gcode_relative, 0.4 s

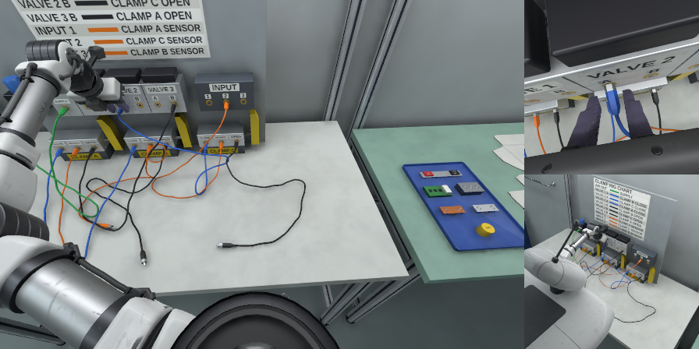R 876 367 223, 55 0 -83, 0 -100 -1, 29. Base. Head -4 48. Camera 249 -6 602, 67 -5 -74, -7 -100 0

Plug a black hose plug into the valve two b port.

G91 G1 X-33.7 Y-4.7 Z21.5 A0.0 B0.0 C1.5 S28.5
